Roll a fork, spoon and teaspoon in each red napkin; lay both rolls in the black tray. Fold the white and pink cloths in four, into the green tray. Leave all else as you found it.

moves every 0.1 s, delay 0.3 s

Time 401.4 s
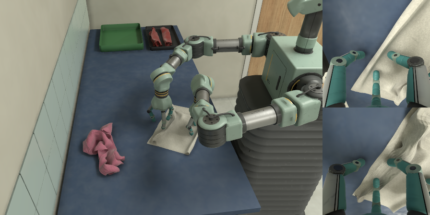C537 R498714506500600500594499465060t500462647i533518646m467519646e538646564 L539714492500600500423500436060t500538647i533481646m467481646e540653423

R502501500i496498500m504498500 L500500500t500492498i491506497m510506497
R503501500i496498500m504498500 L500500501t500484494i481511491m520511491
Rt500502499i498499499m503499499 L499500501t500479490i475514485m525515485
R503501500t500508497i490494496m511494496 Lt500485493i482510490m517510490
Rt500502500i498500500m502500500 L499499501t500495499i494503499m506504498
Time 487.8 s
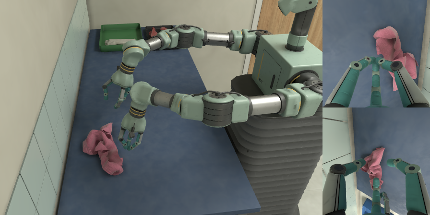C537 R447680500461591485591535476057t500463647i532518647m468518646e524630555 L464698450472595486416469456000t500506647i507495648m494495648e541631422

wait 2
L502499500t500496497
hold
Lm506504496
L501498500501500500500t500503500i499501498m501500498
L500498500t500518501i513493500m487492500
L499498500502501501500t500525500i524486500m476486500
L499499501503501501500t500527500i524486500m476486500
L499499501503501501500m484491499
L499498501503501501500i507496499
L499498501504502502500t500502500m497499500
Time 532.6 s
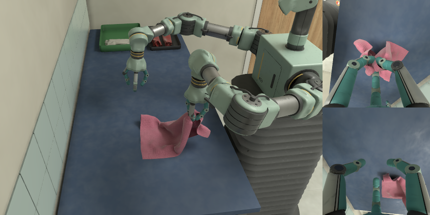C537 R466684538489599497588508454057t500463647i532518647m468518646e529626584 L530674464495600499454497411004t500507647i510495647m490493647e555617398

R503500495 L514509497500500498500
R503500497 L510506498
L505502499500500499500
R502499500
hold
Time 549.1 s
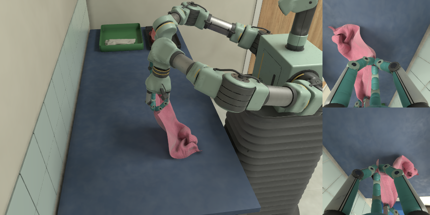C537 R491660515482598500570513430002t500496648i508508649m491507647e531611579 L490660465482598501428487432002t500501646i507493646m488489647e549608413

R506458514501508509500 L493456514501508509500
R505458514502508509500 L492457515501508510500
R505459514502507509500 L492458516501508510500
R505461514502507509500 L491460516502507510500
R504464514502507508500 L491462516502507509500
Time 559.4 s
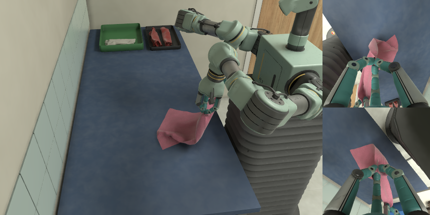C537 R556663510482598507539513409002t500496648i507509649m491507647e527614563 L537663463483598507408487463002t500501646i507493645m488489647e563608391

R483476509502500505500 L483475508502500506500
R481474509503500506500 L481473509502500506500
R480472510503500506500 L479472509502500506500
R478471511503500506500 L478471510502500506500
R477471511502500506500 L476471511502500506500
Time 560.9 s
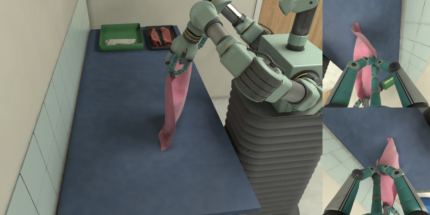C537 R524627523459589517533532411002t500496648i507509649m491507647e547583583 L505627477458589518414468460002t500501646i507493646m488489647e560594407

R468479514502500507500 L468478514502500507500
R469483514502500506500 L469482513502500507500
R470487514502500506500 L470487513502500506500
R470489514503500505500 L471490512502500505500
R471491513502500505500 L472492511502500505500
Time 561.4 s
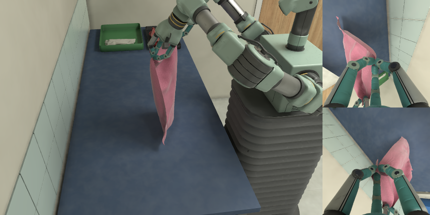C537 R508616530450584521529539413002t500496648i507509649m491507647e552578585 L489615484450584521417462459002t500501646i507493646m488489647e557590418

R472492512502500505500 L473493511501500505500
R474493511502500504500 L475494510501500504500
R476494511502500504500 L476495510501500504500
R477494510502500504500 L478495509501499504500
R478495510 L479496508501499504500
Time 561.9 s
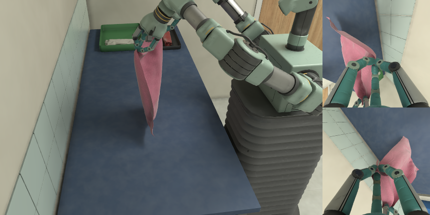C537 R494611536444580523527543414002t500496648i507509649m491508647e552579586 L475611490444579524420457458002t500501646i507493646m488489647e553591428

R479496509501501503500 L481496507501500503500
R481497509501500503500 L481497507501500503500
R482497508501500503500 L482498507501500503500
R483497508501500503500 L484498506
R489498505 L490498503501500502500
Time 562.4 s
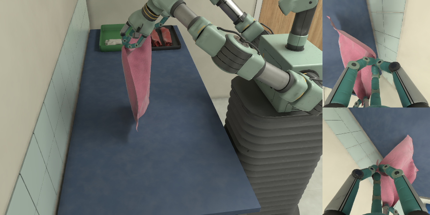C537 R483610540441577525524546415002t500496648i507509649m491508647e550581586 L464609494440576525423453457002t500501646i507493646m488489647e549593440

L497498501
hold
hold
hold
hold
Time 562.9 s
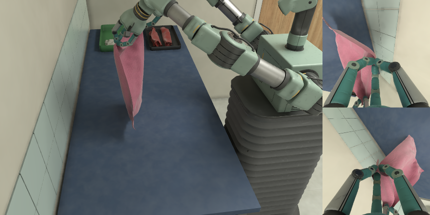C537 R476609544438575525523548415002t500496648i507509649m491508647e549583586 L456609497438574526424452457002t500501646i507492646m488489647e548595449

R501498500
hold
hold
hold
hold
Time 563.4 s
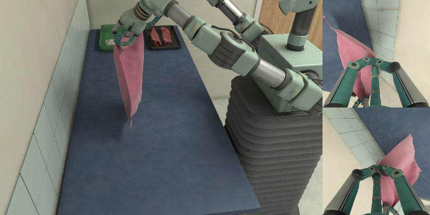C537 R476609543438574525523548415002t500496648i507509649m491508647e549583586 L457609497438574526424452456002t500501646i507492646m488489647e548595448

hold
hold
hold
hold
hold
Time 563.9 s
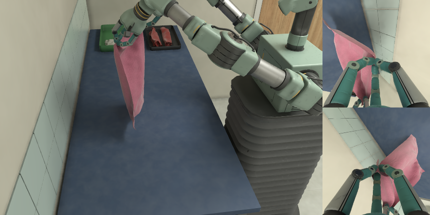C537 R476609543438574525523548415002t500496648i507509649m491508647e549583586 L457609497438574526424452456002t500501646i507492646m488489647e548595448

hold
hold
hold
hold
hold
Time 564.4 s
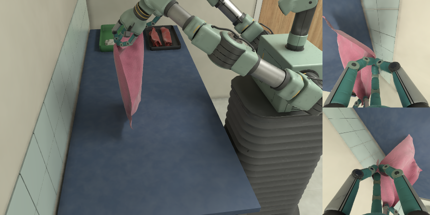C537 R476609543438574525523548415002t500496648i507509649m491508647e549583586 L457609497438574526424452456002t500501646i507492646m488489647e548595448

hold
hold
hold
hold
hold
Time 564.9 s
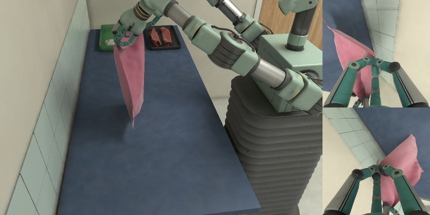C537 R476609543438574525523548415002t500496648i507509649m491508647e549583586 L457609497438574526424452456002t500501646i507492646m488489647e548595448

hold
hold
hold
hold
hold
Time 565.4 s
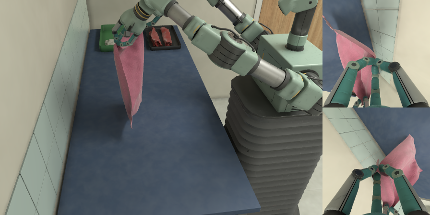C537 R476609543438574525523548415002t500496648i507509649m491508647e549583586 L457609497438574526424452456002t500501646i507492646m488489647e548595448

hold
hold
hold
hold
hold
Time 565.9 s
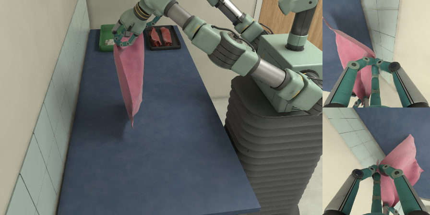C537 R476609543438574525523548415002t500496648i507509649m491508647e549583586 L457609497438574526424452456002t500501646i507492646m488489647e548595448

hold
hold
hold
hold
hold
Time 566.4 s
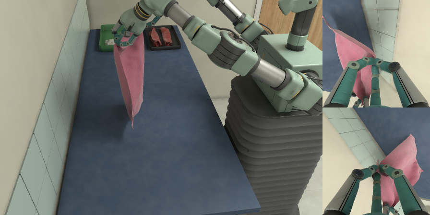C537 R476609543438574525523548415002t500496648i507509649m491508647e549583586 L457609497438574526424452456002t500501646i507492646m488489647e548595448

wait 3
R502504499 L503505498
R503509499500500499500 L503510498500500499500
R504513499 L504514497499500498500
R504513498500500498500 L504514497
R505513498 L506514497499500499500
R506513497499500498500 L506514496499500499500
R507513497499500498500 L508513496499500498500
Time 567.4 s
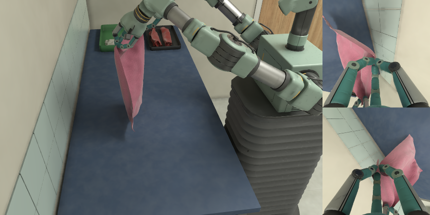C537 R476613543439575525523548415002t500496648i507509649m491508647e548585587 L457613497439575525423453457002t500501646i507492646m488489647e547596446

R509513497499500498500 L509513495
R511513496499500498500 L511513495499500498500
R513513495499500498500 L513514494499500498500
R514513494499501498500 L515514493499500497500
R516513493499501497500 L516514492499500497500
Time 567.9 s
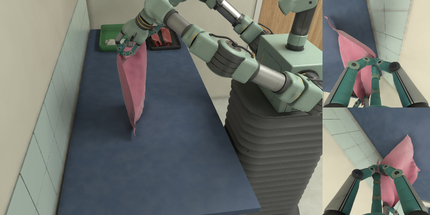C537 R478619542441577524525546415002t500496648i507509649m491508647e547587588 L459619496441577525422454457002t500501646i507493646m488489647e547598441

R517513493499500497500 L517514491499500497500
R518514492499500497500 L518514491499500497500
R519514492499500497500 L520514492499500497500
R521514492499500496500 L520514491498500497500
R522514492499500496500 L522514491498500496500
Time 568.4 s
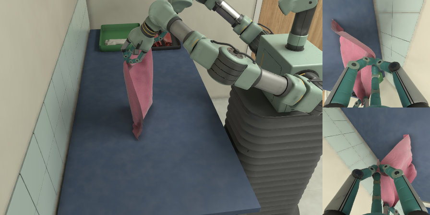C537 R484626540444579523526543414002t500496648i507509649m491508647e546589590 L465626494444579523420456458002t500501646i507493646m488489647e547600433

R523514491498500496500 L523514490498500495500
R523514491498500495500 L524515489498500495500
R524515490498500495500 L524516489498500495500
R525516490499500495500 L525517489498500495500
R525517490499500495500 L525517489498500495500
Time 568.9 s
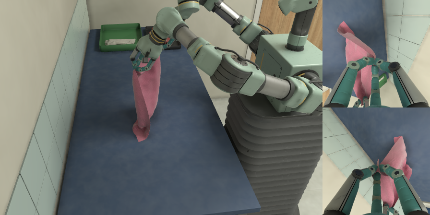C537 R493633536448583521528540413002t500496648i507509649m491508647e545591590 L474633490448583521418460459002t500501646i507493646m488489647e548601425

R525517490498500495500 L526518489498500495500
R526518490498500495500 L526519489498500495500
R526519490498500495500 L526519489498500495500
R524518491498500495500 L524518490498500495500
R517513493 L517512493
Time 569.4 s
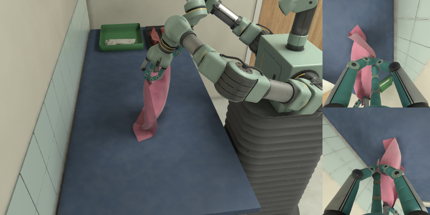C537 R504641532454587519532535412002t500496648i507509649m491508647e543594590 L485641485454587519416464460002t500501646i507493646m488489647e550603417

hold
hold
hold
hold
hold
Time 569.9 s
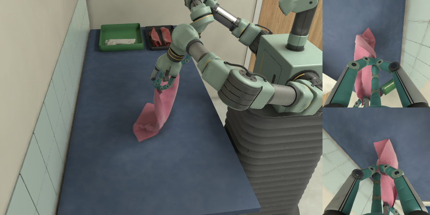C537 R512649528459590516533531411002t500496648i507509649m491508647e540598588 L493648482459590517414468461002t500501646i506493645m488489647e551605411

hold
hold
R510506497499500498500 L510506496499500498500
R518513493499500496500 L519513493498500496500
R525517490498500495500 L525518490498500495500
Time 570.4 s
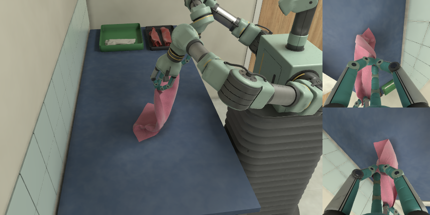C537 R513649528460590516533531411002t500496648i507509649m491508647e540598588 L493649482460590517414469461002t500501646i506493645m488489647e551605411

R526517489498500495500 L526518488498500495500
R526516490498501495500 L526517488498500495500
R526515490498501495500 L526515489497500495500
R527514490498500495500 L526514490497500495500
R527514490498500495500 L527513490498500495500
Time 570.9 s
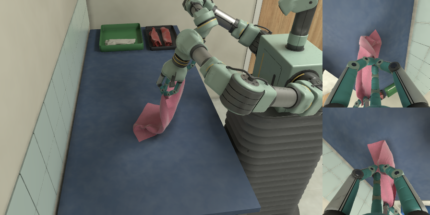C537 R520654525464592514535527410002t500496648i507509649m491507647e537602586 L501654479464592515412472461002t500501646i506493645m488489647e553607407

R526513490499500495500 L526513489498500495500
R525512490499500495500 L526512489498500495500
R525511490498500495500 L525511489498500495500
R525509491498500495500 L524509490498500495500
R524508492498500496500 L523507491498500496500
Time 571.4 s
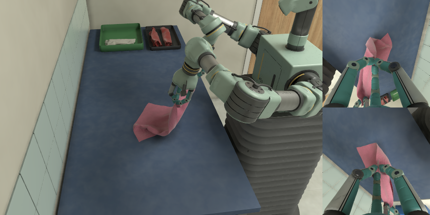C537 R531661520471595512536522409002t500496648i507509649m491507647e533607581 L512661474471595512410478462002t500501646i506493645m488489647e555609402

R523506492499500496500 L522506492498500496500
R522505492499500496500 L522505492498500496500
R521503492499500496500 L521504492498500496500
R520503493499500497500 L520502492
R519503493499500497500 L519502493499500497500
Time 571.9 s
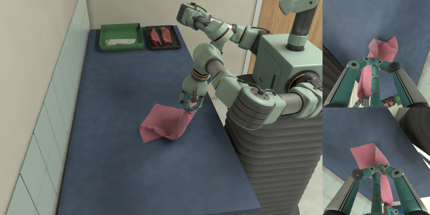C537 R542666516477597509538517409002t500496648i507509649m491507647e529613575 L523666469477597510409482463002t500501646i506493645m488489647e557611397

R519503494499500497500 L519501493
R518502494499500497500 L518501493499500497500
R517501494 L517501493498500498500
R517501494500500498500 L516501494498500498500
R517501495500500498500 L516500494499500498500
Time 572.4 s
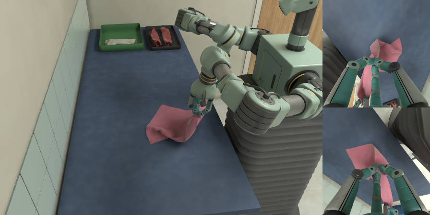C537 R551668512482598507538514409002t500496648i507509649m491507647e527616568 L531668466482598508408486463002t500501646i506493645m488489647e560611394

R516500495499500497500 L516500494499500498500
R515500495 L515500495499500498500
R514499496499500498500 L514499495
R510499498 L510499497499500499500
R506499499
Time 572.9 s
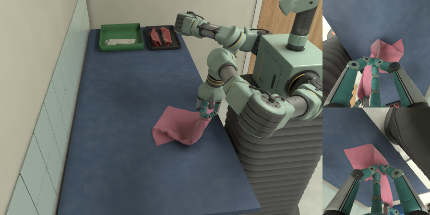C537 R558669509485599506539511409002t500496648i507509649m491507647e526618561 L539669463485599506408489463002t500501646i506493645m488489647e562612391

hold
hold
hold
hold
hold
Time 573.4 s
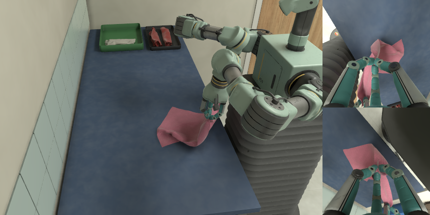C537 R561669508487599505539510408002t500496648i507509649m491507647e525620558 L542669461486599506408489463002t500501646i506493645m488489647e563612390

L501498501500498499500
L501497501500495499500
R501498501 L501497502501492499500
L501497502501491499500
R501497501 L501497502501490499500
R501497501500500499500 L501497502501489499500
R501497501 L501497502501488499500
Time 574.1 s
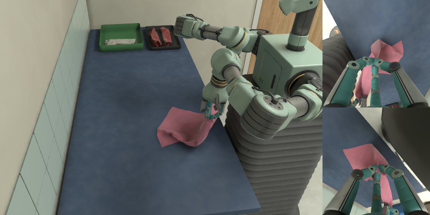C537 R561669508487599505539510408002t500496648i507509649m491507647e525620558 L542669461487599506410491457002t500501646i506493645m488489647e563612390

R501497501 L501497502501487499500
R501497501 L502497503501486499500i480516484
R501497501 L502497503502485499500
R501497501 L502497503502484499500
R500496501499500499500 L501496503502483499500
